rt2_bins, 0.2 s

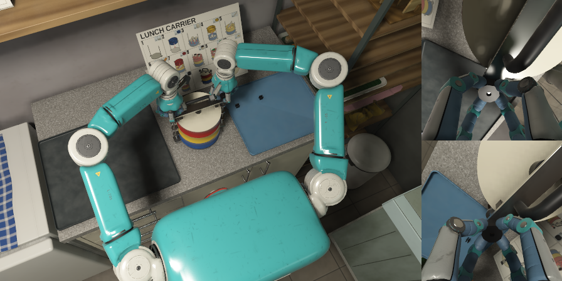R 480 -158 206, 0 0 -100, 100 -7 0, 20, tips 0 -16 121, 17 0 122, 0 17 122, -16 0 121. L 478 34 205, -1 0 -100, -28 -96 0, 19, tips 0 14 121, 19 0 122, 0 -19 122, -14 0 121. Base. Camera -93 126 1156, 40 -17 -90, -38 -93 0

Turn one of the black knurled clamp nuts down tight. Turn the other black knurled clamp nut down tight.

0 128 128 128 128 127 76 244 128 128 128 128 128 128 128 128 128 128 128 128 128 128 128 128 128 76 245 128 128 128 128 128 126 127 128 129 128 128 129 128 128 128
